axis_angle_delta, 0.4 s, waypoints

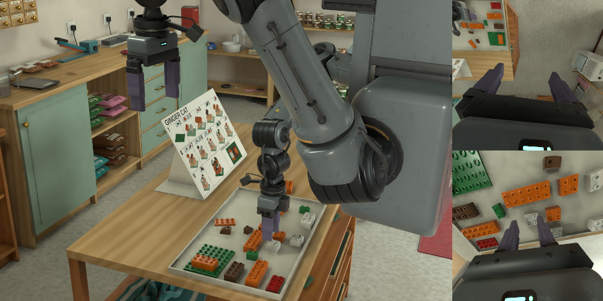R 364 -143 65, 0 0 -100, 11 -99 0, 38. L 440 230 533, 0 0 -100, 0 100 0, 94. Base. Camera -202 997 831, 49 -78 -38, -85 -53 0

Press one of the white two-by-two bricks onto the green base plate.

right position: -0.6 -0.9 -1.4; rotation: -0.52 0.44 -0.73 0.4
left position: 0.0 0.0 0.0; rotation: 0.99 0.17 0.02 0.1
base: 0.0 0.0 0.0
